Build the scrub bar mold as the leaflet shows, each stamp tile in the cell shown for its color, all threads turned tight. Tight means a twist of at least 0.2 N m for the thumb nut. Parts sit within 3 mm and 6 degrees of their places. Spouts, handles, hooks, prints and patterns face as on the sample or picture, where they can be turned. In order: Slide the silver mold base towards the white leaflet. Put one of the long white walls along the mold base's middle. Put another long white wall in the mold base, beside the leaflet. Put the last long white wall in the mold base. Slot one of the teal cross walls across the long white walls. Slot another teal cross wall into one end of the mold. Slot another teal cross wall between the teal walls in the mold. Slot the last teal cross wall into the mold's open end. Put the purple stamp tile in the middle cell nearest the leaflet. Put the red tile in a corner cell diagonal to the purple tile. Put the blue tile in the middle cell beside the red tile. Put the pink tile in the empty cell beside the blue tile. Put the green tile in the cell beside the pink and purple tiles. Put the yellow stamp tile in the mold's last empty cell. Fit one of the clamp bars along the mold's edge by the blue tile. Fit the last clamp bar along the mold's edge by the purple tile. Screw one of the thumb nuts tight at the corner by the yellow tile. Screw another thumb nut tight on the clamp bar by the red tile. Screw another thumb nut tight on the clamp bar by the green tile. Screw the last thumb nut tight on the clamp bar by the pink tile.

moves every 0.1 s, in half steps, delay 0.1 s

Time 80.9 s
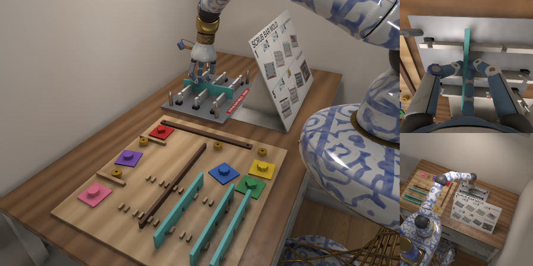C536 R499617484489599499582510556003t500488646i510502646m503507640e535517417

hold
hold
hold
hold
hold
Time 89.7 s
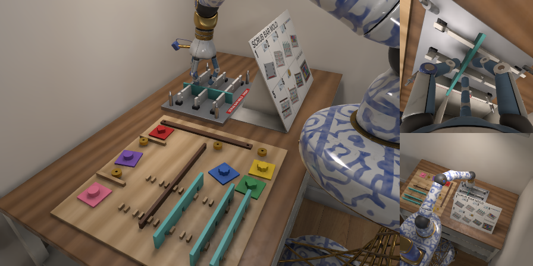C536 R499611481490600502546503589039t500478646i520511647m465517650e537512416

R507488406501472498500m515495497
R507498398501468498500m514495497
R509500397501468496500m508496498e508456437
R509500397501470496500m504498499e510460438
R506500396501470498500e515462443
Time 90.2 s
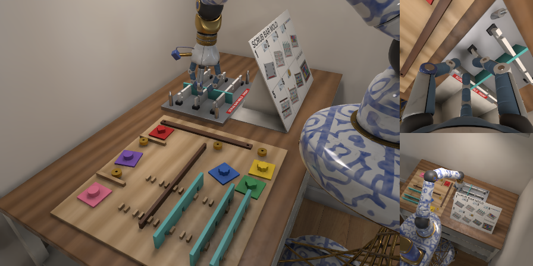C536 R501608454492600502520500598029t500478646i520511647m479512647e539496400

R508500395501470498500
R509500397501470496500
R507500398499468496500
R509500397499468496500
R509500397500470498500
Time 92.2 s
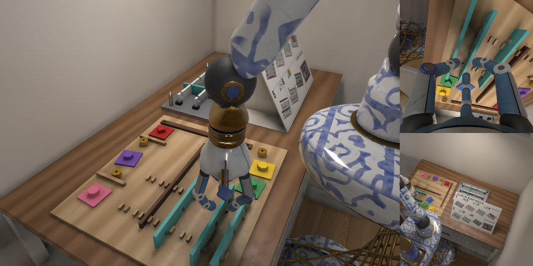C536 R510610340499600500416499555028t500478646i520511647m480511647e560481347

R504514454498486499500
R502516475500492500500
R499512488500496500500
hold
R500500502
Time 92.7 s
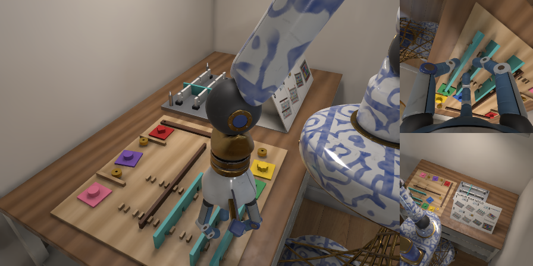C536 R511614331500600500411500546028t500478646i520511647m480511647e558485342

hold
hold
R498512500
R496528501
R496532499
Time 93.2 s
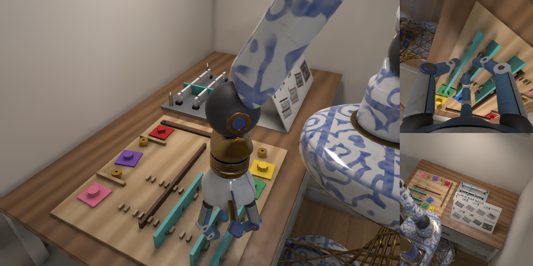C536 R511616331500600500411500546028t500478646i520511647m480511647e557485342

R498528500
R500518500
hold
hold
Ri499500500m501500500
Rt500504500i496498500m504498500
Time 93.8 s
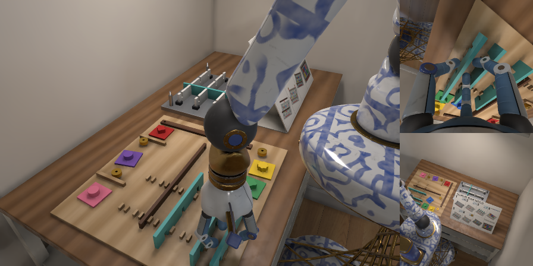C536 R511621331500600500411500546028t500478646i520511647m480511647e554489341

hold
Rt500504500i496498500m504497500
Rt500504500i495498500m504497500
Rt500504500i496498500m504497500
Rt500504500i495498500m505498500
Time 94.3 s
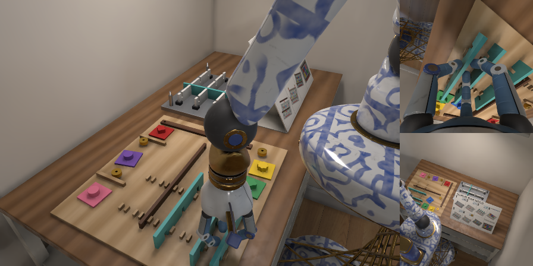C536 R511621331500600500411500546017t500483646i514508647m485508647e554489341

Rt500504500i495497500m505498500
Rt500499500i495497500m505497500
Ri495497500m500500499
Ri494496499m499500499
Rt500507497i494496496m507495496
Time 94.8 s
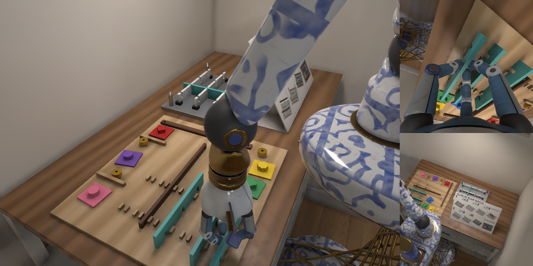C536 R511621331500600500411500546010t500483647i509506648m490506647e554489341

Rt500515494i487492491m516490491
Rt500521490i481488485m523487485
Rt500519490i482487485m519488486
Rm518487487
Rt500518490m517487487
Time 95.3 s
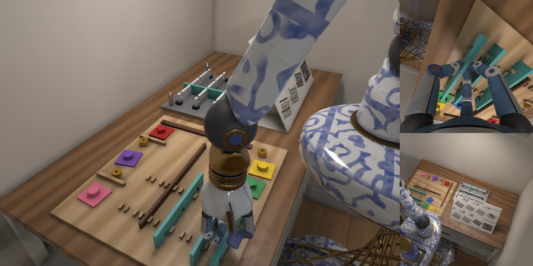C536 R511621331500600500411500546003t500487646i506505646m494505645e554489341

Ri483486486
Rm517486487
hold
R500486500
R500468502
R495448514500498500500t500518490i481487484m519488485
R485430530500494500500
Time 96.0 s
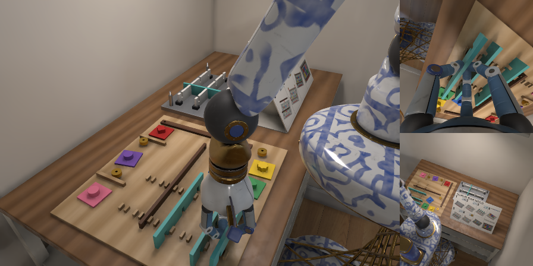C536 R510616331500600500411500546003t500486646i506505646m494505645e556487341

R473432553500488500500
R464444574502482500500
R459460588502478500500
R458472592502478500500
R461480595501478498500
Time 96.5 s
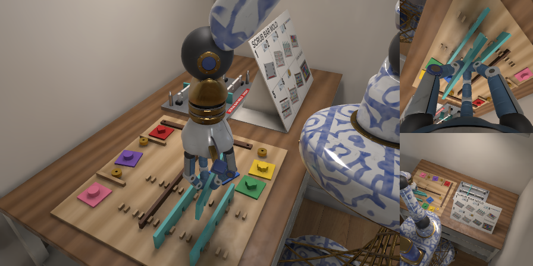C536 R501601350500600500405500532003t500486646i506505645m495505645e559479354

R463484597502476500500
R468490600500476500500
R472492601500476500500
R475494602502474500500
R479496602502474500500e479512540
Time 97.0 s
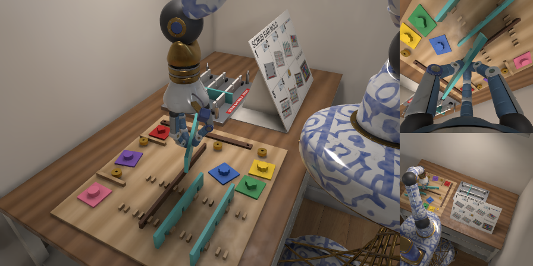C536 R492598378501600500400501509003t500487646i506505645m495505645e553480367

R483500603502474500500
R487500604502474500500
R494500604502474500500
R498500605502472501500
R502498604502472501500
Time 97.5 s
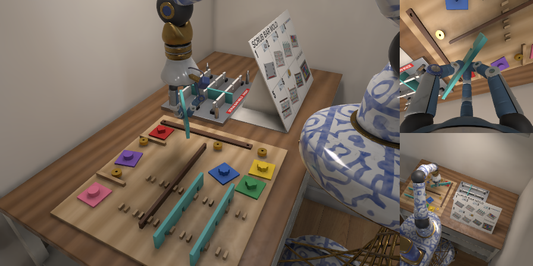C536 R488598407502600501401502483003t500487646i506505645m495505645e547484381

R508498605502474500500
R514500604502474500500
R518500603502472500500
R524500601501472498500
R526500603502474500500
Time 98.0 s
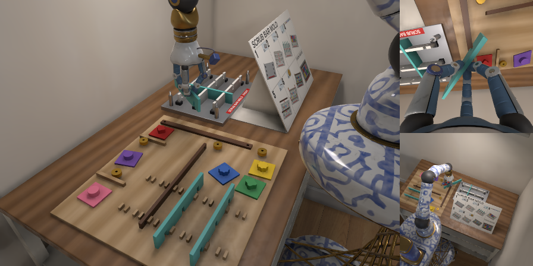C536 R491598436502600502410503458003t500487646i506505645m495505645e547487397

R531500599500474500500
R537498598502474500500
R541500597502474500500
R545502594501474498500e513518546
R549502593501476498500
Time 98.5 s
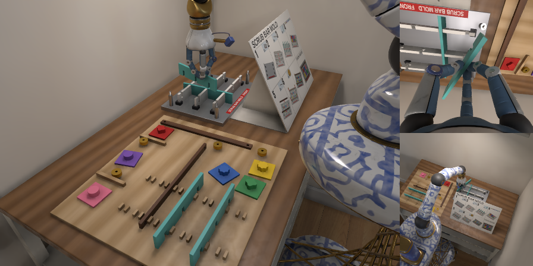C536 R501598464502600502423503436003t500487646i506505645m495505645e550492413

R552502591502476500500
R555506588502476500500
R557506587502476500500
R560510582500476498500
R561512578500478498500
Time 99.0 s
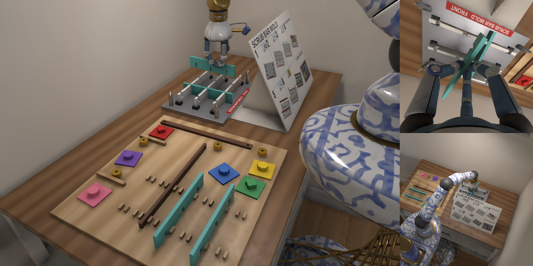C536 R516600489503600503440504420003t500487646i506505645m495505645e557498427

R553516568502482500500
R546520555502486500500
R531520536502490500500
R517518519502494500500
R508512506
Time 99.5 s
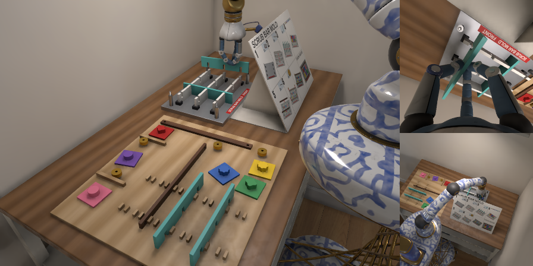C536 R528605504503600504452505412003t500487646i506505645m495505645e563505438

hold
R500500500
hold
hold
R496502501500500502500
R494508499501500506500
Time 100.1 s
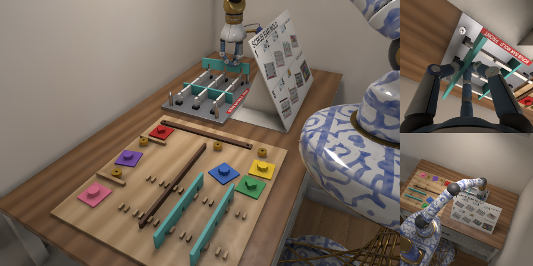C536 R529606505503600504453505412003t500487646i506505645m495505645e563506439

R494510499502500508500
R494508499503500505500
hold
R498502500500500502500
R500500500
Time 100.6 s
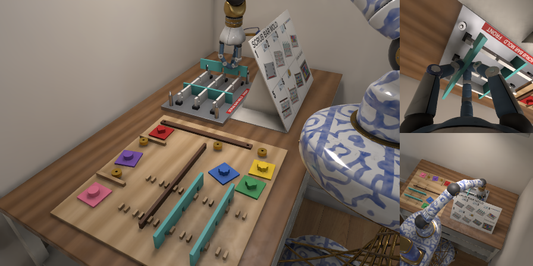C536 R527608505499600506453505412003t500487646i506505645m495505645e564505439

hold
hold
R502500500
R504502499500502500500
R502504500
R500508500
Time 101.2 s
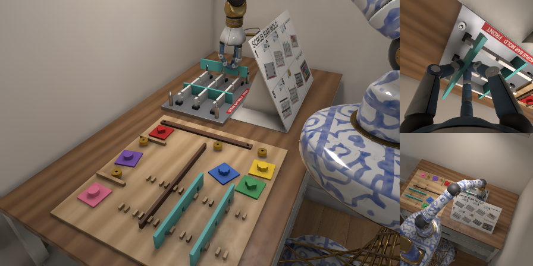C536 R528609504499600506452504412003t500487646i506505645m495505645e564505439

R500510500
R500510500
R500510500
R500510500
R500510500
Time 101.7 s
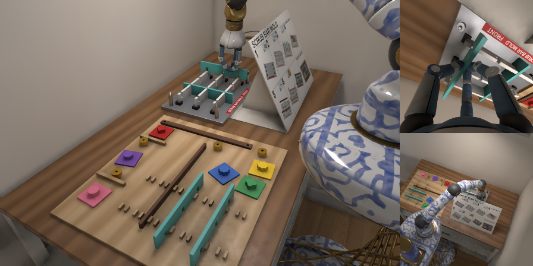C536 R527612504499600506452504412003t500487646i506505645m495505645e564507440

R502510500
R500510500
R500510500
R500510500
R500510500
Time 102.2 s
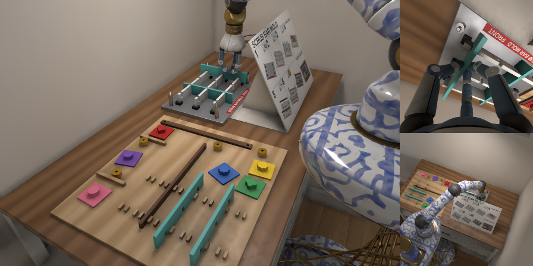C536 R528615504499600506452504412003t500487646i506505645m495505645e563508441

R500510500
R500510500
R500510500i481487485
R500510500
R500510500
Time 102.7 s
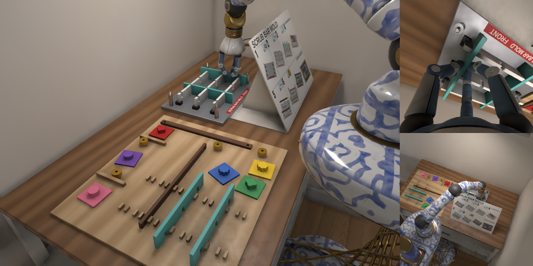C536 R527618504499600506452504412003t500487646i506505646m495505645e563510441

R500508500
R500506500
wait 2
Rt500516491i482489486m517489487
R502498500t500507497i492495495m508495495
R502496500t500499500i501500500m500500501
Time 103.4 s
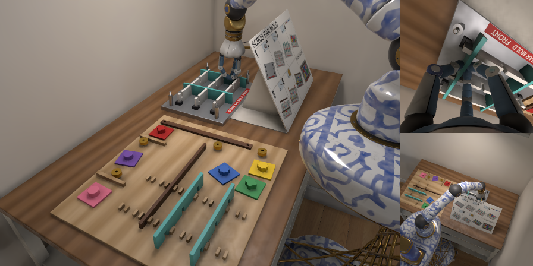C536 R527620504499600506452504412003t500487646i506505646m495505645e563511442

R500496500t500499500i501500500m499500500
R500496500t500499500i501500500m499500500
R500496500t500499499i501500499m498501499
R500496500t500497499i503501499m497501499
R500494500t500491499i511505500m488505500
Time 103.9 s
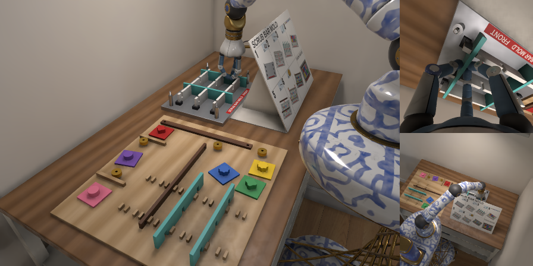C536 R528619504499600506452504412008t500484647i508506646m493506646e563511442

R500492500t500492500i512505500m488505501
R500492500t500496501i509504501m491504502
R500494500t500501501i504502501
Rm499500501
hold
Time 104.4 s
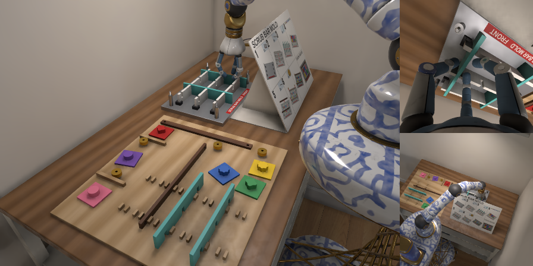C536 R528617504499600506452504412029t500476647i519511646m481511646e563510441

hold
R500482498
R496464493e496478482
R482458467500510500500
R463462439498520500500
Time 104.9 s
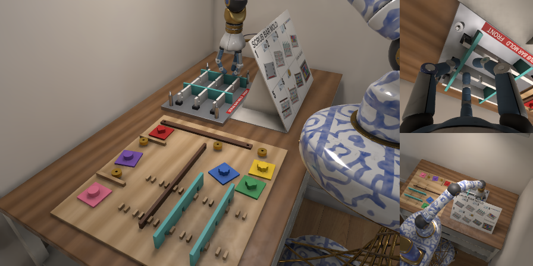C536 R527612503499600506451504413028t500478647i519511647m481511647e563507440

R454474418498524500500
R450488409498526500500
R451494405498528500500
R455498406498530500500
R459500403496530501500
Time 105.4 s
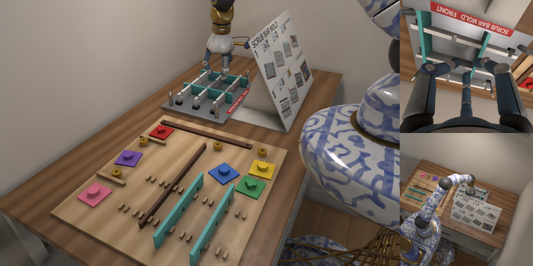C536 R514607479499600505431503428028t500478647i519511647m481511647e556496425

R461500402496530501500
R464500400498530500500
R468500399498528500500
R472500398496530501500e481482437
R476500397496530501500
